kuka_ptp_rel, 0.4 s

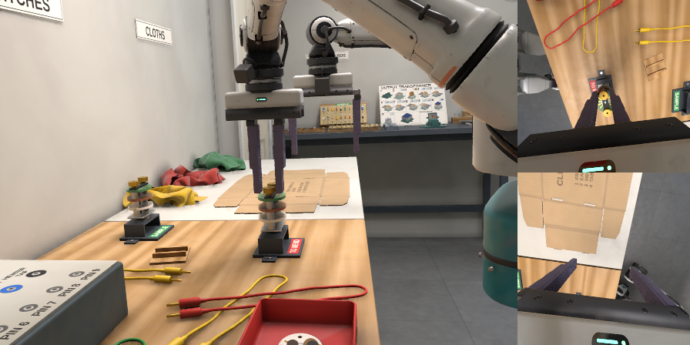R joints 121 36 -111 78 -66 93 -77, 528 -243 152, 0 0 -100, -91 -40 0, 128. L joints 130 10 -126 80 -45 75 163, 489 55 125, 1 0 -100, 93 37 0, 27. Torso joints 254. Base. Camera 15 770 294, 56 -81 -17, -83 -56 -6

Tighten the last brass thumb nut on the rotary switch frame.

R: GRIP(128.0)
L: PTP_REL {A1 0.03, A2 -0.13, A3 -0.15, A4 -0.06, A5 0.12, A6 -0.12, A7 1.47}
L: GRIP(0.3)
